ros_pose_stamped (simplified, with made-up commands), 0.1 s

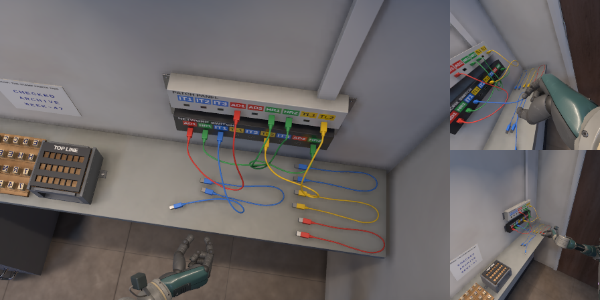R 478 -315 1067, 91 -1 -41, -1 -100 1, 12, tips 15 28 124, 15 65 126, 7 44 74, -10 40 66, -21 39 59. Base. Camera 303 -402 2076, 38 6 -93, 15 -99 0
pose: {position: {x: 0.4778, y: -0.3153, z: 1.0670}, orientation: {x: 0.839, y: -0.001, z: 0.544, w: 0.007}}
gripper: {position: 0.0115}
thumb: {thumb_x: 0.0150, thumb_y: 0.0279, thumb_z: 0.1242}
index: {index_x: 0.0151, index_y: 0.0653, index_z: 0.1256}
middle: {middle_x: 0.0065, middle_y: 0.0435, middle_z: 0.0744}
ring: {ring_x: -0.0100, ring_y: 0.0403, ring_z: 0.0663}
little: {little_x: -0.0211, little_y: 0.0392, little_z: 0.0593}
base: {forward: 0.0000, left: 0.0000, turn_left: 0.000}

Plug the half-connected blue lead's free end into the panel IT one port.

pose: {position: {x: 0.4872, y: -0.3076, z: 1.0586}, orientation: {x: 0.849, y: 0.083, z: 0.521, w: -0.001}}
gripper: {position: 0.0144}
thumb: {thumb_x: 0.0151, thumb_y: 0.0259, thumb_z: 0.1242}
index: {index_x: 0.0150, index_y: 0.0673, index_z: 0.1256}
middle: {middle_x: 0.0065, middle_y: 0.0435, middle_z: 0.0745}
ring: {ring_x: -0.0100, ring_y: 0.0405, ring_z: 0.0667}
little: {little_x: -0.0216, little_y: 0.0392, little_z: 0.0595}
